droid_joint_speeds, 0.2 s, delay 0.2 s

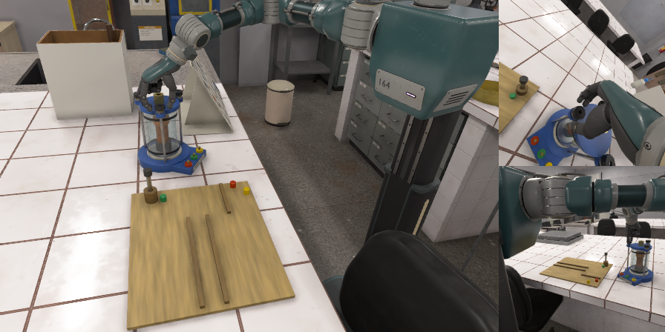R joints 89 83 -95 104 62 -55 46, 533 -424 223, 0 -1 -100, 96 -26 0, 40, tips 15 19 124, 24 75 125, 7 74 125, -10 40 66, -22 39 59. Torso joints 820. Base. Camera 785 511 644, -43 -72 -55, -87 49 4

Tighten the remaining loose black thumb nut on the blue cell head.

[0.00, 0.00, 0.00, -0.01, 0.00, 0.00, -0.01, 0.68, -0.001, 0.025, 0.000, 0.000, -0.020, 0.000, 0.000, -0.021, 0.000, 0.000, 0.000, 0.000, 0.000, 0.000, 0.000, 0.000, 0.000, 0.000, 0.00]
